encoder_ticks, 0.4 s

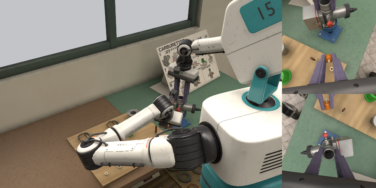R joints 113 1 -125 63 -52 73 106, 544 -24 142, 0 0 -100, 85 53 0, 34. L joints 56 47 -67 129 -131 74 35, 446 81 83, 44 -35 -83, -66 -75 -3, 18. Torso joints 388. Base. Camera -437 557 914, 78 -30 -55, -36 -93 1
3339,2064,622,2770,1455,2878,3259,34,2687,2578,1282,3517,562,2891,2446,18,388,0,0,2048

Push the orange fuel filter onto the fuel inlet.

3339,2065,622,2770,1455,2878,3259,0,2528,2660,1299,3567,304,2650,2513,0,388,0,0,2048
